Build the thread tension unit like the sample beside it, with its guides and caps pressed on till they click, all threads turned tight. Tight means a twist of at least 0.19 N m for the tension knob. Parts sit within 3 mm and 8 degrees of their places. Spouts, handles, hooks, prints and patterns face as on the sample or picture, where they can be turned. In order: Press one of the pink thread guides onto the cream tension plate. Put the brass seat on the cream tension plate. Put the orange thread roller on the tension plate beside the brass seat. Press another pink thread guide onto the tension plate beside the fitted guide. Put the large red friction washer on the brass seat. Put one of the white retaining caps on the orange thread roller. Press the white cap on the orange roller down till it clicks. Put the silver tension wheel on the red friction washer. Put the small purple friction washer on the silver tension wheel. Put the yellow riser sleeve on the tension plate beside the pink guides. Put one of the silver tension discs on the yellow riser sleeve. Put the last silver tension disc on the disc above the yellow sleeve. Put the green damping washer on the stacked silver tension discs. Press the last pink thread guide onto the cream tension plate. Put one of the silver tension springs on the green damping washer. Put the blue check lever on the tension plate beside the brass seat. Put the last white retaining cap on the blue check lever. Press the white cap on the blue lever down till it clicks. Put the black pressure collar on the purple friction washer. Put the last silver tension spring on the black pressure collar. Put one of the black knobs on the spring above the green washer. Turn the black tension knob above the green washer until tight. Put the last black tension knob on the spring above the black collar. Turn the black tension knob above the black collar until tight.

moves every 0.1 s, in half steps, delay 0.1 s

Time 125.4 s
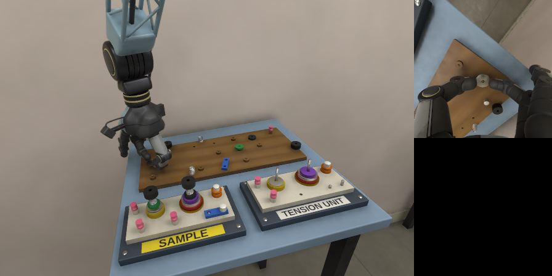C530 R457590375498600502428498569022t500476658i530603672m500521660r470610669e513443307

R502488500i500494503r500495503
R508484497r500494503
R519482492
R542478484e522468480
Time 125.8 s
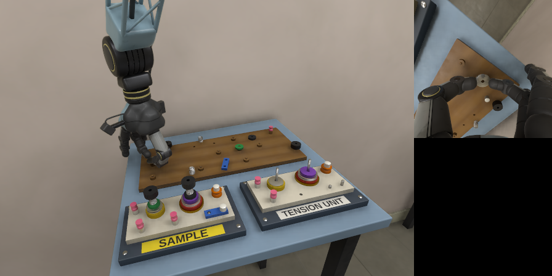C530 R458588374498600502427498569022t500476658i530596675m500521660r470602673e514442306

R567476474t500506497i500499501r500495502
R585476465
R594476462r500495502
R596478460
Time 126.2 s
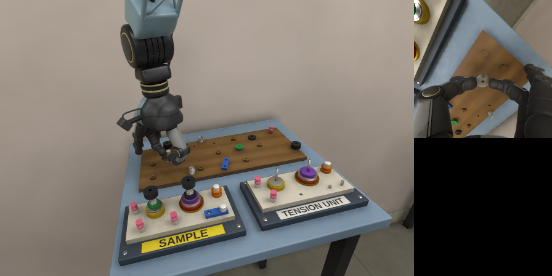C530 R472583369498600502428497569022t500476658i530596676m500521660r470597675e521433302

R596478458
R598478459
R598478461
R598478461
